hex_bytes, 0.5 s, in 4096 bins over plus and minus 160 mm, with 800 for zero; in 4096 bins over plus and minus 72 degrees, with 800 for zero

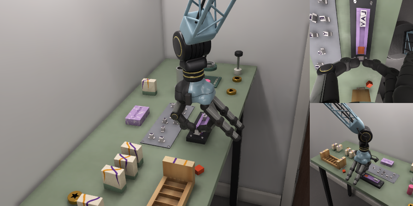R 93 566 850, 5 100 -2, 92 -5 -38, 5, tips 0 -16 158, 30 124 157, 0 12 160, -30 124 157. Camera 606, -3 48 88, 100 7 0

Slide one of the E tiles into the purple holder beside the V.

8C480282A7B3804807FFF800800800800800800800800800800800800
